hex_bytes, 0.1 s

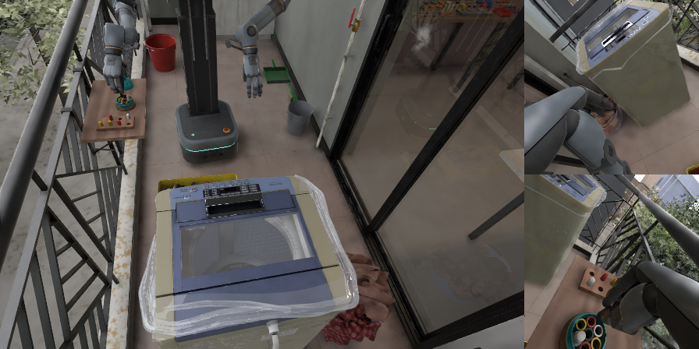R -540 849 1127, 0 100 -8, -3 -8 -100, 4, tips 17 36 124, 24 57 125, 6 58 124, -14 42 56. L 11 824 1176, 0 100 0, -29 0 96, 96, tips 17 13 122, 29 -106 123, 6 -107 125, -18 -107 121. Base. Camera 1770, 7 77 63, 100 -9 0

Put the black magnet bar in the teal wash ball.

7EB7C5852800800800FFF800800800800800800800800800800800800800800800800800800000800800800800800800800800800800800800800800800
